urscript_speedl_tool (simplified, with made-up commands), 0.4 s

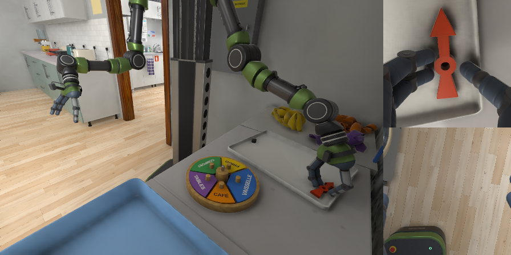R -560 322 744, -23 89 -39, -90 -5 44, 126, tips 0 -75 146, 12 74 147, -12 74 147. L 425 393 413, 6 100 -6, 34 -8 -94, 27, tips 0 23 145, 12 -21 146, -12 -21 146. Base. Camera 417, 1 44 90, 100 -3 0

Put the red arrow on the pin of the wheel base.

right: speedl(in_tool([0.000, 0.000, 0.000, 0.00, 0.00, 0.00]), a=5)
right: rq_move(0)
right: set_thumb([0.000, 0.000, 0.000])
right: set_index([0.000, 0.000, 0.000])
right: set_middle([0.000, 0.000, 0.000])
left: speedl(in_tool([0.000, -0.001, -0.001, 0.00, 0.00, 0.00]), a=5)
left: rq_move(224)
left: set_thumb([0.000, -0.010, 0.000])
left: set_index([0.000, 0.014, 0.001])
left: set_middle([0.000, 0.024, 0.002])
set_base([0.000, 0.000, 0.000])
